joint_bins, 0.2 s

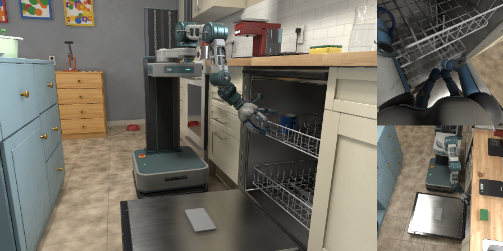R joints -30 16 89 88 -34 -29 80, 600 360 568, 38 61 -69, 38 -79 -48, 121, tips 0 -126 135, 16 0 158, 0 14 158, -13 0 158. Torso joints 539. Camera 1672 -330 869, -94 27 -22, 28 96 0

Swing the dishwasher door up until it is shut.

130 139 123 157 133 99 123 193 128 128 128 128 128 128 128 128 128 128 128 128 128
